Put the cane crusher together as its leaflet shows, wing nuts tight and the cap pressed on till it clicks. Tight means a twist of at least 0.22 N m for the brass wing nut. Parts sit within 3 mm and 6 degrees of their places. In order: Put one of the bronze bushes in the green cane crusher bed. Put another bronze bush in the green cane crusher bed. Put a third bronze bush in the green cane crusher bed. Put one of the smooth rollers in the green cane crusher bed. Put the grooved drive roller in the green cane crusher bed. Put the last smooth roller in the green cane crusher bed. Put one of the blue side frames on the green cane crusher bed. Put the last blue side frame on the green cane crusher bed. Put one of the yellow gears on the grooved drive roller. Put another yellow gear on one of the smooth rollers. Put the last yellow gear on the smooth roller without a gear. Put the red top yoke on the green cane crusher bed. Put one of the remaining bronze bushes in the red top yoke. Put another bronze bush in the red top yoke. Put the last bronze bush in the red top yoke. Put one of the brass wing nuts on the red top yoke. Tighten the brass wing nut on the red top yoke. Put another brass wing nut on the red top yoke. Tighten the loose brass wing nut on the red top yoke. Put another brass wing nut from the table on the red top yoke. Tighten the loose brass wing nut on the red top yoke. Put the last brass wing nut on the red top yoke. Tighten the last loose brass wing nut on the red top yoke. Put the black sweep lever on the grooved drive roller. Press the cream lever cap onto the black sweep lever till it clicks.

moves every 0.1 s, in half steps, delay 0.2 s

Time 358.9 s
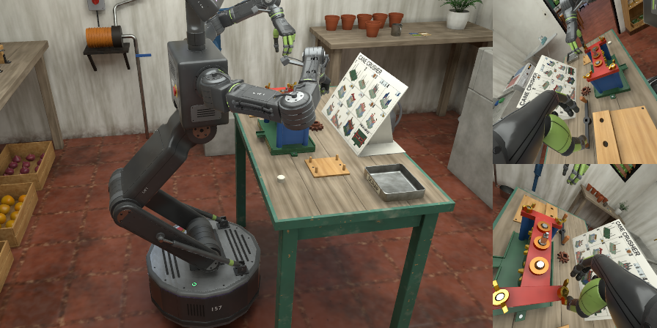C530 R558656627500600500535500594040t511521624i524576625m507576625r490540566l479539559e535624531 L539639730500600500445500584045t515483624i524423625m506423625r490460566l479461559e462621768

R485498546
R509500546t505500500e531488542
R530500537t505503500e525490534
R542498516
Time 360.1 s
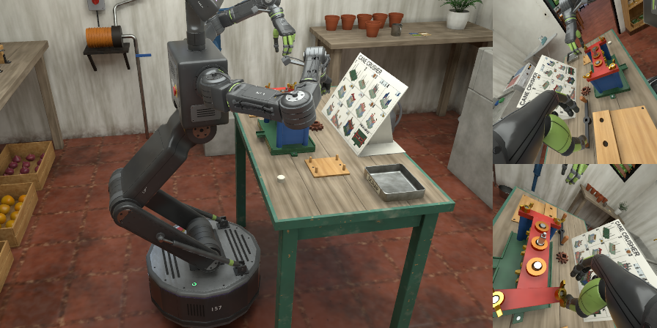C530 R559656627500600500535500594038t512523623i524576625m507576625r490540566l479539559e535624532 L539639730500600500445500584045t515483624i524423625m506423625r490460566l479461559e462621768

R474498542t503494501
R498500547t505498500
R523500540t506501500e528490537
R538500524t505505500
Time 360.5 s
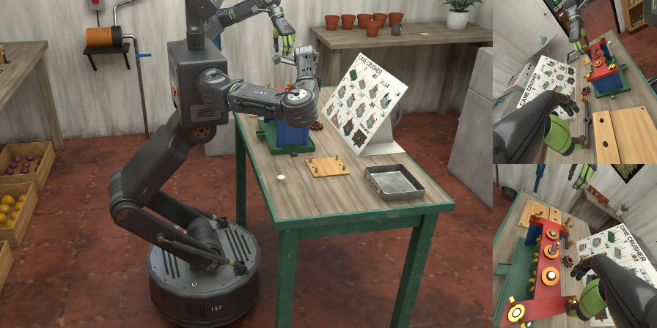C530 R554656634500600500535500594050t511511624i524576625m507576625r490540566l479539559e540623537 L538639730500600500445500584045t515483624i524423625m506423625r490460566l479461559e462621768

R547498500t503507500
R542498476t499509500
R528498457t496507500
R504500449t494505500
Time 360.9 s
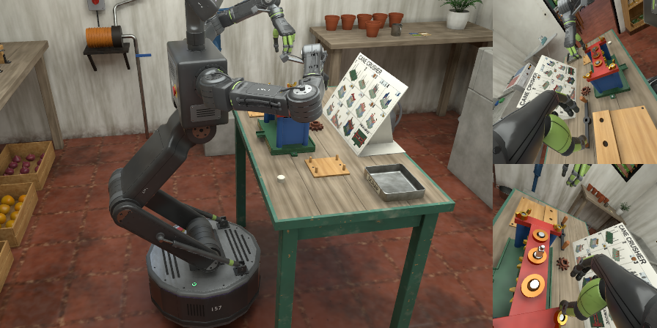C530 R563656636500600500535500594045t521516625i524576625m507576625r490540566l479539559e542622539 L538639730500600500445500584045t515483624i524423625m506423625r490460566l479461559e462621768

R480502450t492500500
R461502464t493496500
R449500486t496493500
R452500513t500492500
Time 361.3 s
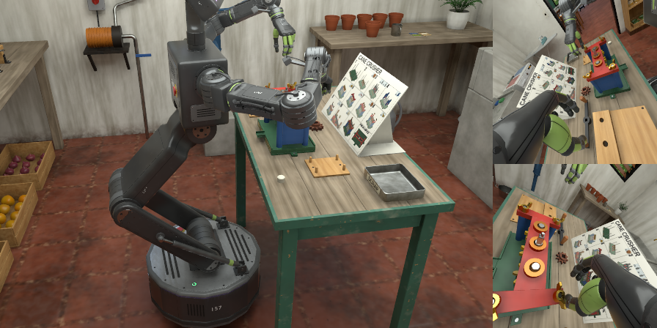C530 R561656627500600500535500594037t512524624i524576625m507576625r490540566l479539559e536624532 L539639730500600500445500584045t515483624i524423625m506423625r490460566l479461559e462621768

R465498536t502493500
R488498547t504496500
R515500546t506499501e531486542
R534500532t506503501e523492530
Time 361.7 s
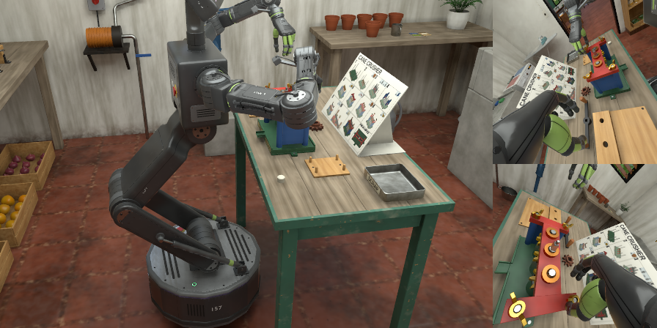C530 R554656633500600500535500594048t510513624i524576625m507576625r490540566l479539559e539623536 L538639730500600500445500584045t515483624i524423625m506423625r490460566l479461559e462621768

R546498511t504506500
R544498485t501508500
R534498462t497507500
R513498450t495505500
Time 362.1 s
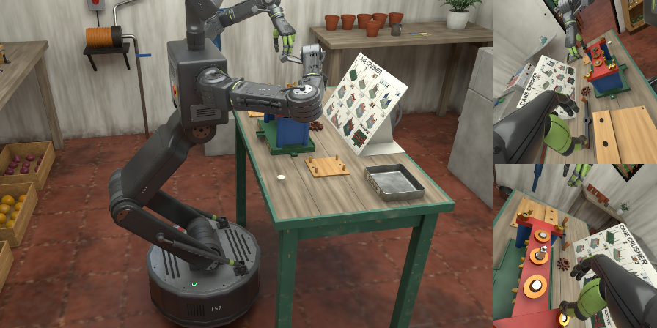C530 R562656637500600500535500594046t521515624i524576625m507576625r490540566l479539559e542622540 L538639730500600500445500584045t515483624i524423625m506423625r490460566l479461559e462621768

R489500448t493501500
R469502458t493498500
R453502478t495494500
R450500503t498493500
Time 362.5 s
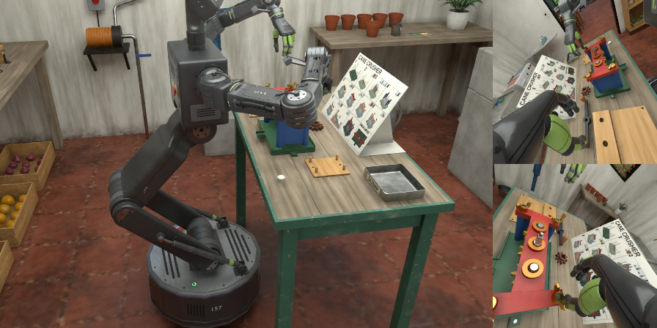C530 R561656628500600500535500594037t514524624i524576625m507576625r490540566l479539559e536624533 L539639730500600500445500584045t515483624i524423625m506423625r490460566l479461559e462621768

R459498528t501493500
R478498544t503495501
R505498546t505498501
R522498536t506501501e525490534
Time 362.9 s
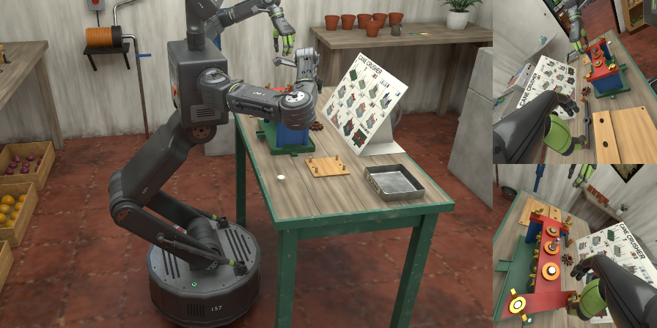C530 R554657632500600500535500594047t510514624i524576625m507576625r490540566l479539559e538623535 L538639730500600500445500584045t515483624i524423625m506423625r490460566l479461559e462621768

R526500518t505505500
R519498506t503509500
R511498502t499513499
Rt497516499
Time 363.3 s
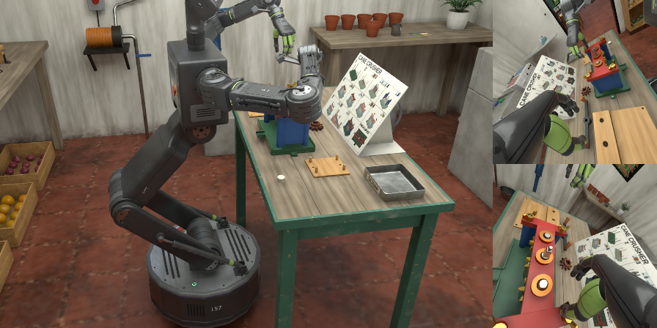C530 R558657637499600499535501594055t519506625i524576625m507576625r490540566l479539559e542622540 L538639730500600500445500584045t515483624i524423625m506423625r490460566l479461559e462621768

Rt495518499
Rt495519498
Rt494521498
Rt493522497
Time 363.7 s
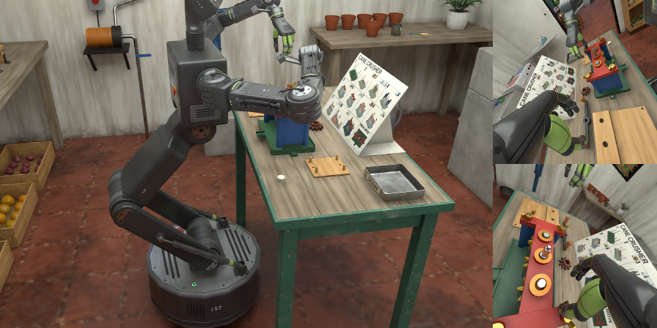C530 R558657636499600499535501594053t520508625i524576625m507576625r490540566l479539559e542622540 L538639730500600500445500584045t515483624i524423625m506423625r490460566l479461559e462621768

Rt493523497
Rt493524497
Rt493525496
Rt493526496
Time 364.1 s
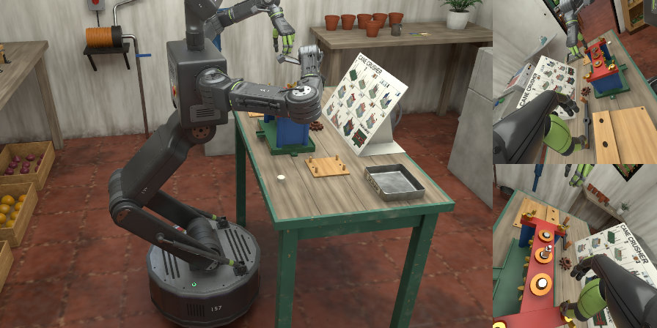C530 R557657636499600499535501594051t518511625i524576625m507576625r490540566l479539559e542622540 L538639730501600500445500584045t515483624i524423625m506423625r490460566l479461559e462621768

Rt492526496
R501496504t492527495 L502486503
R490496503t492527495 L502466503
R484494499t494526494 L506448501500494500500
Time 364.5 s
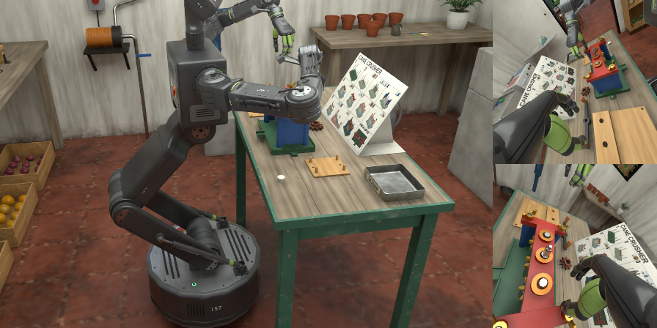C530 R557657636499600499535501594047t516514625i524576625m507576625r490540566l479539559e542622539 L538637730501600500445500584045t515483624i524423625m506423625r490460566l479461559e463620768

R483490490i500501500 L507438500500482500500t500499500m500501500
R488478487t497516496 L517458492500472500500
R495462484t497504499 L531494482500468500500
R500456460500500500500t500492503 L544528472501464502500e514494495
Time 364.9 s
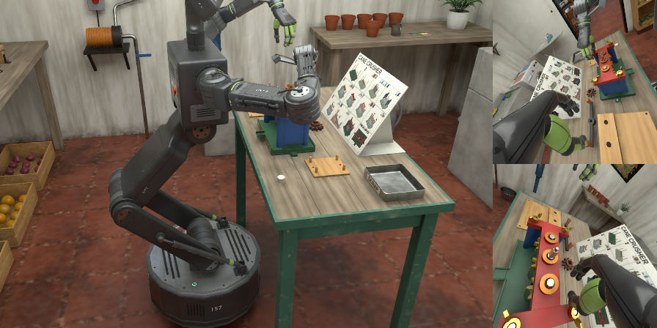C530 R553655635500600500535500594023t511538619i524577625m507576625r490540566l479539559e540622537 L540627730501600500436501577045t515483624i524423625m506424625r490460566l479461559e465616767

R502462426500502500500t504482504 L552546469500464500500e516500495
R503468400t505481504 L552550469502464499500e521504494
R503472395500502500500t504486502 L550554470502464499500e527504492
R505472394500504500500 L547556472500464497500
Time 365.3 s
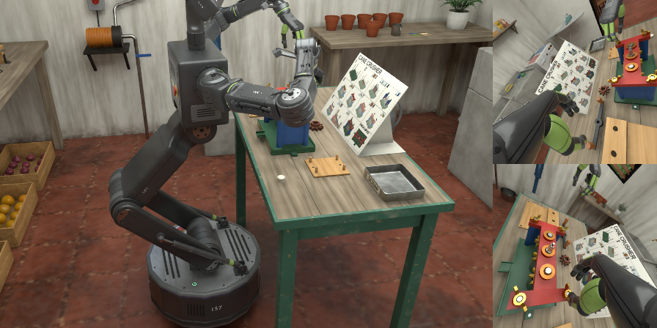C530 R554647621500600500536500593037t513524623i524577625m507576625r490540566l479539559e530622527 L551636724500600500418500557044t515483624i524423625m506424625r490460566l479461559e470616766

R505474396498504501500 L542562476499462498500
R505474396498504501500 L532566483500462500500
R505472396 L526568488502464499500
R505472396500504500500 L517570490502464499500
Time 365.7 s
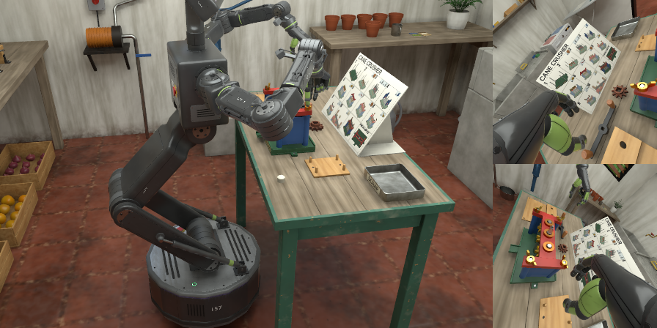C530 R556642598500600500539500592044t515518624i524577625m507576625r490540566l479539559e514625516 L561649719500600500405500531044t515483624i524423625m506424625r490460566l479461559e475618764

R503472395 L511574492499464498500e516516495
R503476398498504501500 L506578495499464498500e510514497
R504478399 L500582500500464500500
R503496425498502501500 L497580500500470500500
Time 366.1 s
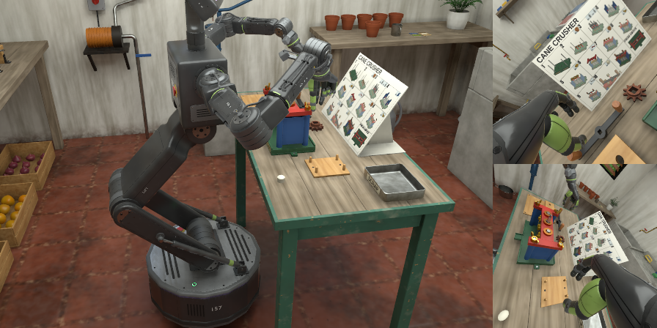C530 R557636574501600500542499591044t515518624i524577625m507576625r490540566l479539559e502628510 L565666717500600500400500504044t515483624i524423625m506424625r490460566l479461559e478621763

R501518462 L497580500500478500500
R499526488 L497574502500486500500
L497558502
L498536501
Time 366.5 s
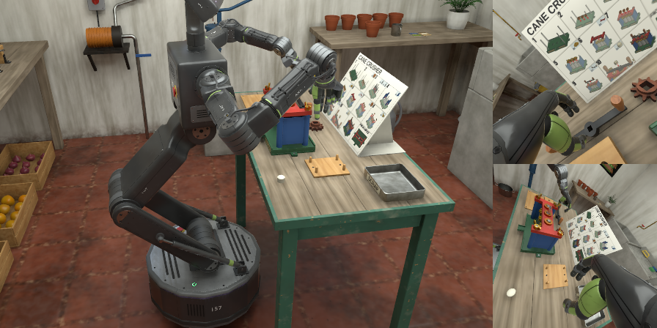C530 R558639563500600500543500591044t515517624i524577625m507576625r490540566l479539559e496630509 L565683717500600500401500487044t515483624i524423625m506424625r490460566l479461559e481628762

hold
hold
hold
hold
